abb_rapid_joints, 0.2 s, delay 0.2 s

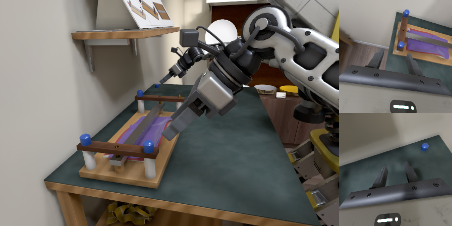R joints 99 54 -98 100 52 -59 -117, 614 -273 78, 77 -6 -64, -8 -100 0, 45. L joints 134 94 -102 123 84 -81 -150, 413 396 170, 67 0 -74, 0 -100 0, 60. Torso joints 255. Base. Camera 335 738 342, 23 -89 -39, -97 -23 -3
T_ROB_R: MoveAbsJ [99.0,54.2,-97.7,100.2,51.6,-59.4,-116.7], vmax, fine, tool0;
T_ROB_R: g_MoveTo 45.4;
T_ROB_L: MoveAbsJ [133.9,93.7,-102.1,123.2,84.1,-81.4,-149.9], vmax, fine, tool0;
T_ROB_L: g_MoveTo 60.0;
Set_torso [255.0];
Set_base [0.0,0.0,0.0];

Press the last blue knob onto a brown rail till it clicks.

T_ROB_R: MoveAbsJ [98.2,55.3,-99.1,91.0,54.4,-55.9,-121.3], vmax, fine, tool0;
T_ROB_L: MoveAbsJ [133.8,93.9,-102.3,123.4,83.9,-81.2,-149.8], vmax, fine, tool0;
Set_torso [256.9];
